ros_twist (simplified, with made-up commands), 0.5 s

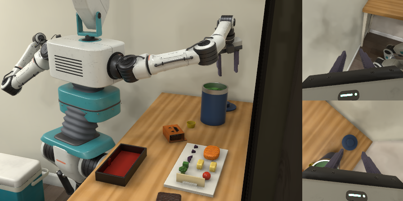R 540 -460 215, 27 2 -96, 69 -70 18, 72. L 301 380 134, 51 -43 -74, -64 -77 0, 52. Base. Camera -1002 -1092 707, 76 54 -37, 58 -82 0

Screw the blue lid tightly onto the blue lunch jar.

right_twist: {linear: {x: 0.081, y: 0.002, z: -0.214}, angular: {x: -0.14, y: 0.46, z: 0.86}}
right_gripper: {position: 0.072}
left_twist: {linear: {x: 0.000, y: 0.000, z: 0.000}, angular: {x: 0.00, y: 0.00, z: 0.00}}
left_gripper: {position: 0.052}
cmd_vel: {linear: {x: 0.000, y: 0.000}, angular: {z: 0.000}}
